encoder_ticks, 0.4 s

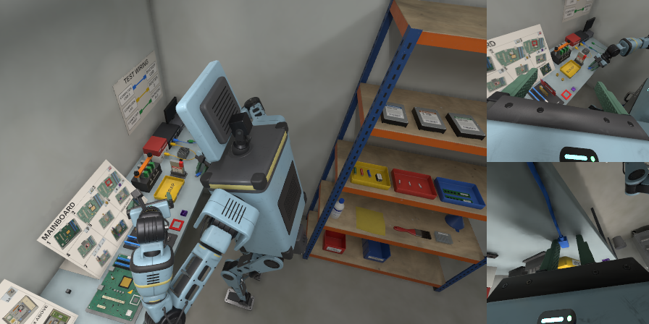R joints 92 66 -99 125 73 -41 -13, 391 -187 16, 16 51 -84, -95 30 0, 32. L joints 43 63 42 140 -64 89 11, 310 291 406, 56 -66 -50, -76 -65 2, 110. Torso joints 441. Base. Camera -142 709 1174, 21 -67 -72, -94 -35 5
3091,2794,926,3471,2882,1583,1903,32,2532,2768,2527,3646,1324,3059,2172,110,441,0,0,2048

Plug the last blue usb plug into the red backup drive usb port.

3098,2798,931,3479,2889,1575,1905,0,2532,2767,2528,3647,1324,3059,2172,110,441,0,0,2048
